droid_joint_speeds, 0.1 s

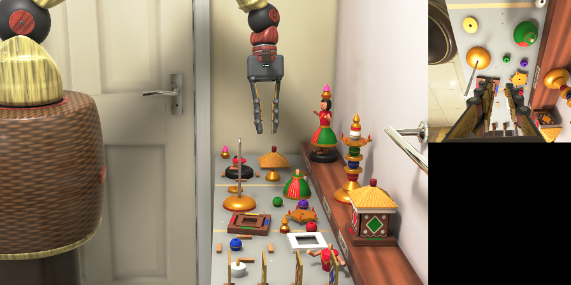R joints -18 42 -2 106 -29 42 -51, 610 93 208, 3 -33 -94, 100 4 2, 23. Torso joints 251. Camera 517 -1379 591, -3 96 -28, 100 3 -1

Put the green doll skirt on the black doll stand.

[0.21, 0.23, -0.05, -0.32, 0.90, -0.10, -0.62, 0.83, 0.000]
